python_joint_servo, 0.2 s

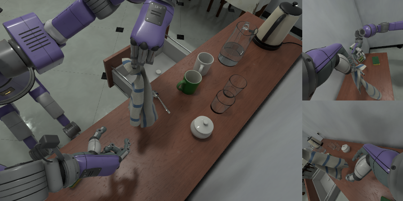R joints 132 10 -70 66 -71 62 -121, 568 175 1073, -49 70 -52, 87 39 -30, 36, tips 15 11 125, 15 82 126, 7 44 74, -10 40 66. L joints -2 134 67 47 147 -100 -38, 511 301 1227, -4 -19 -98, -55 82 -14, 0, tips 14 -37 125, 17 -50 125, 7 -45 63, -10 -43 56. Torso joints 280. Camera 728 101 1545, -32 41 -85, 70 71 8
right.servo_j([2.297, 0.170, -1.227, 1.147, -1.242, 1.086, -2.115])
right.gripper.move(0.036)
right.move_thumb(0.015, 0.011, 0.125)
right.move_index(0.015, 0.082, 0.126)
right.move_middle(0.007, 0.044, 0.074)
right.move_ring(-0.010, 0.040, 0.066)
left.servo_j([-0.039, 2.344, 1.164, 0.814, 2.563, -1.751, -0.665])
left.gripper.move(0.000)
left.move_thumb(0.014, -0.037, 0.125)
left.move_index(0.017, -0.050, 0.125)
left.move_middle(0.007, -0.045, 0.063)
left.move_ring(-0.010, -0.043, 0.056)
torso.move(0.280)

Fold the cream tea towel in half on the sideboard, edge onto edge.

right.servo_j([2.292, 0.216, -1.263, 1.238, -1.284, 1.006, -2.032])
right.gripper.move(0.037)
left.servo_j([0.014, 2.285, 1.122, 0.964, 2.502, -1.615, -0.518])
left.move_thumb(0.016, -0.050, 0.120)
left.move_index(0.019, -0.039, 0.121)
torso.move(0.287)
